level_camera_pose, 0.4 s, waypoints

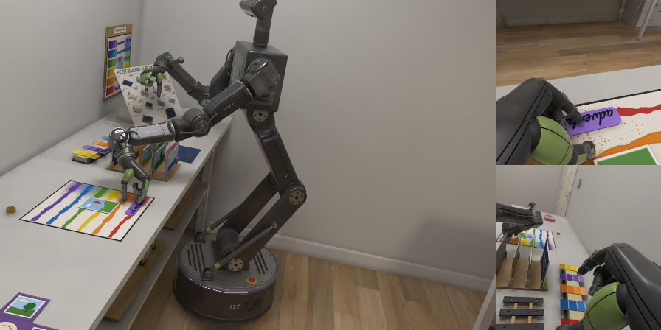R -344 503 2053, 13 82 -56, -50 -44 -75, 50, tips 15 2 124, 15 91 125, 6 44 74, -10 40 66, -21 39 60. L -269 705 1387, -8 78 -62, -100 -3 9, 15, tips 15 -26 124, 14 -68 126, 7 -43 74, -10 -40 66, -21 -39 59. Base. Camera 727, 6 36 93, 99 -16 0
R414626763513582444450456425050t500500500i500500500m500500500r500500500l500500500 L433676597492578438400497509015t500500500i500500500m500500500r500500500l500500500 B500500500

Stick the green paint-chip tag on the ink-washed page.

Rt500501500i500501501m500500499 L429637595476580445408499538015m500500499l501500500
